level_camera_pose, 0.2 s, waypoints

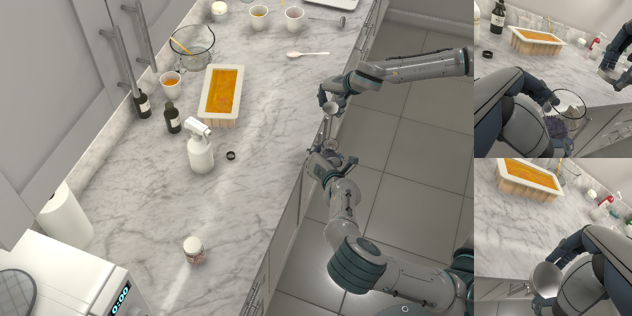R 217 1131 1012, 1 100 0, -62 1 78, 46, tips 15 13 123, 24 74 123, 6 74 123, -8 29 64, -17 31 56. L 205 1193 889, 42 50 76, 87 0 -49, 48, tips 15 -14 122, 23 -76 123, 7 -77 123, -8 -29 65, -17 -31 57. Camera 1274, -4 80 59, 100 5 0
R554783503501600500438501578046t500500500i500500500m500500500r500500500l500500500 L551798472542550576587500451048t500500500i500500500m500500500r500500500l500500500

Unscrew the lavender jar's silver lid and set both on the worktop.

R547790511501600500443500582031t501524494i498487498m500487496r500500499l500500501 L540798473533550580593500462032t502477494i498513498m499512497r500500498l501500501
